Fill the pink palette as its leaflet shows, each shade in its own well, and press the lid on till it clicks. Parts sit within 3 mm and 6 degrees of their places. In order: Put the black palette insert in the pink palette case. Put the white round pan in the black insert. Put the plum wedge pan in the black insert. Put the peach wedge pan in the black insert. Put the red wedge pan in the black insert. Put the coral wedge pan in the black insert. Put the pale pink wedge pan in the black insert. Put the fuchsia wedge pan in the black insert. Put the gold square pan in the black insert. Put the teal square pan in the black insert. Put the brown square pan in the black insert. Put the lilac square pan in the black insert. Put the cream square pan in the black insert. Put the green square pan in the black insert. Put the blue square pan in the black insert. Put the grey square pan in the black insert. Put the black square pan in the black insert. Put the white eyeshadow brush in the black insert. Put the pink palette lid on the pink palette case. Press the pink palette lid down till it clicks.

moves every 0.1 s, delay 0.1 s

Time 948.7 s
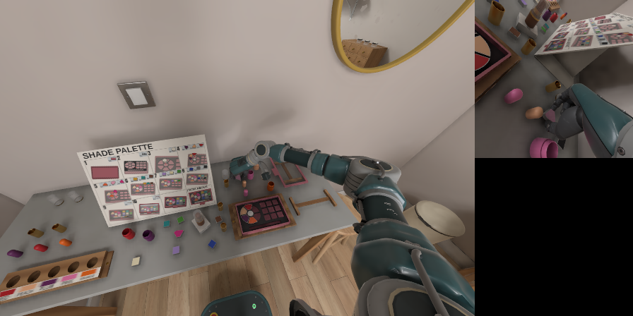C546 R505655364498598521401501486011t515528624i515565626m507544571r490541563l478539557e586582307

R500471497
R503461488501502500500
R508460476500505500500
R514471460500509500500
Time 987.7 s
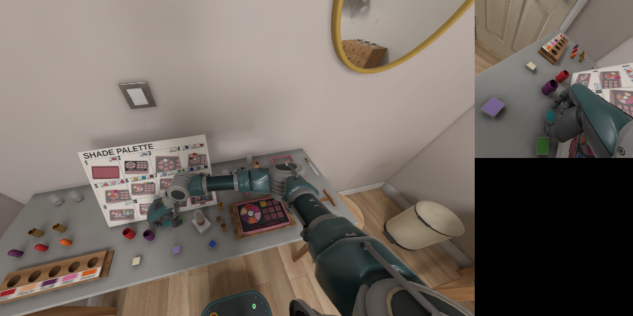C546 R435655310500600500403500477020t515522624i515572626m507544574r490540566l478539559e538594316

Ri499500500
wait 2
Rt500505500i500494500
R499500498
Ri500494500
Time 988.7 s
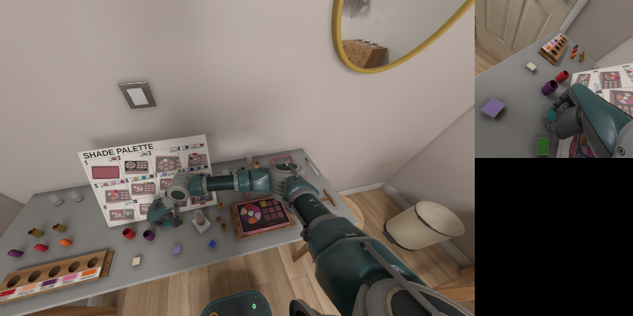C546 R435655310500600500403500477010t515529624i515564626m507544574r490540566l478539559e538594315

Rt500502499i500495498m500500499r500500499
Rm500500498r500501498l500500499
R500500499t501505499i501496499m500499497l500500498
Rt501504500r500501498
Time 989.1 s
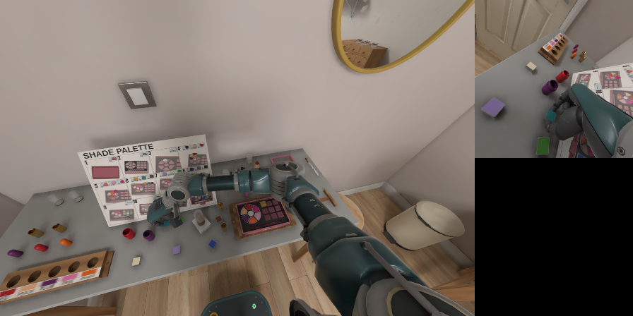C546 R435655310500600500403500477010t515528624i515562625m507544573r490541565l478539559e538594315

R501500499
hold
hold
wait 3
R500486499
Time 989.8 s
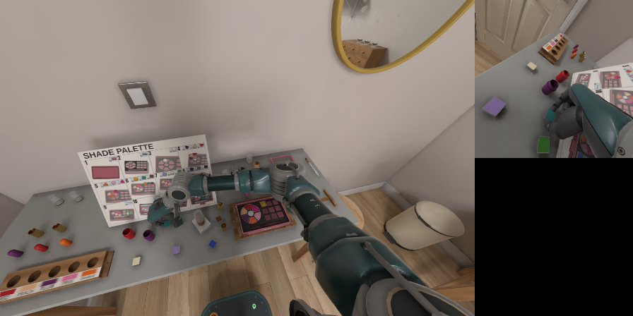C546 R435655310500600500403500477009t515528625i516562626m507543571r490541563l478539557e539594315

R500470499
R499452499
R502444499
R517444502e517471511
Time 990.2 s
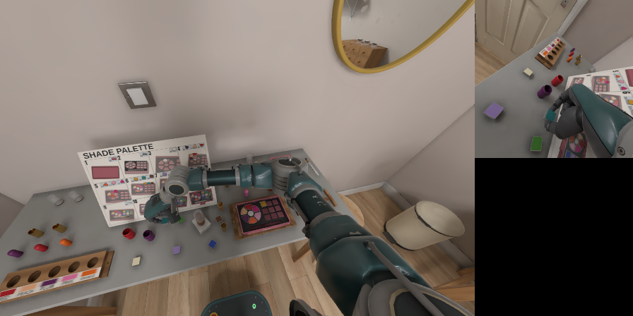C546 R435645310500600500403500478010t515528625i516562626m507543571r490541563l478539557e540589317

R535452506e534471509
R552467509e551481502
R562481511e559488495
R567493512
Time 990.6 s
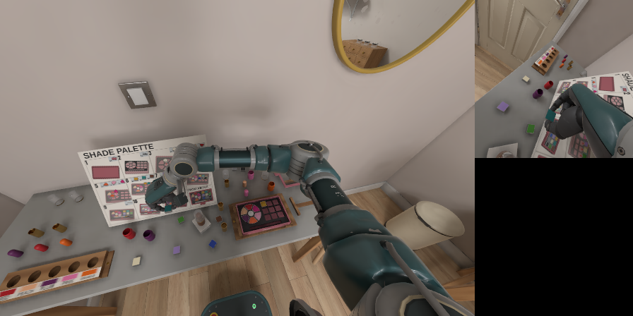C546 R451624313500600500403500478010t515528625i516562626m507543571r490541563l478539557e559578320

R568498513
R568500512500500499500
R567500512
R567501512e557489468
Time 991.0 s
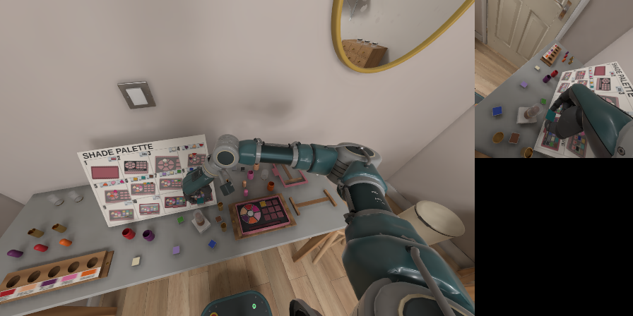C546 R475623317500600500402500478010t515528625i516562626m507543571r490541563l478539557e578576313

R567501513
R567501513
R567502513
R567505513
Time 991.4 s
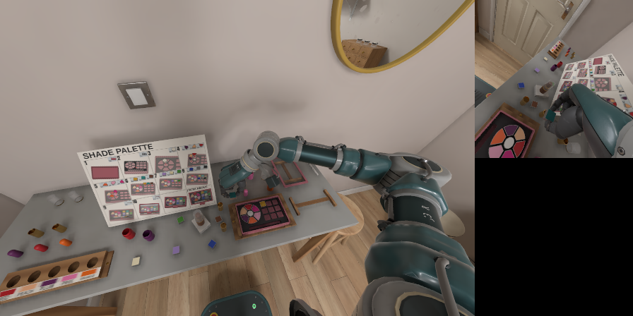C546 R506623323500600500403500478010t515528625i516562626m507543571r490541563l478539557e604571295

R565510513
R557521511
R546531509501500500500
R528539505e506503489
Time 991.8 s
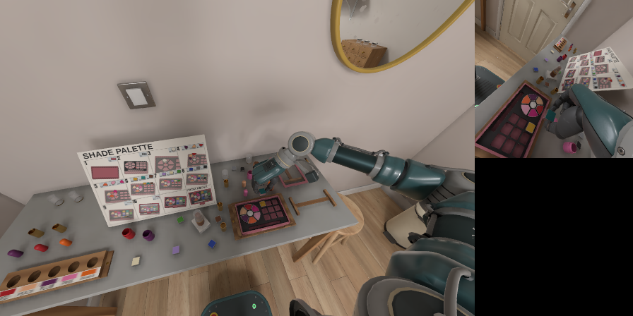C546 R531629328500600500403500478010t515528625i516562626m507543571r490541563l478539557e614569283

R512540502e499507499
R501535500500500499500e495509505
R499526500
R499514499
